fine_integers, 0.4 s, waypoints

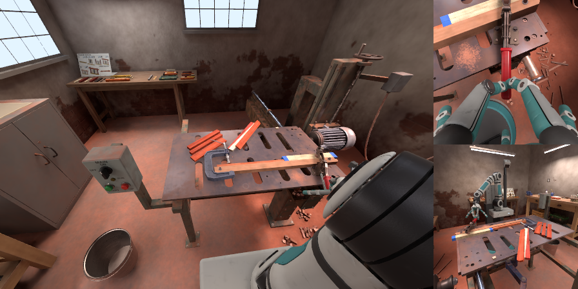R 324 -367 66, 53 -24 -81, -84 -26 -47, 143, tips 0 -6 145, 11 -3 148, 68 93 130, -69 94 130, -112 -37 129. Base. Head -7 40. Camera 23 177 630, 76 -9 -64, -12 -99 0
32421,-36734,6620,-22112,18058,-8868,14269,0,-563,14495,1101,-345,14762,6849,9333,13027,-6873,9424,12969,-11202,-3651,12933,0,0,0,-1222,6970

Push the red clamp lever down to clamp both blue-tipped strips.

32595,-36595,5877,-22133,18088,-8652,15777,0,-6951,15277,8534,-2662,14718,5712,7827,14323,-5679,7835,14347,-11164,-3596,12847,18,10,2,-1155,6913
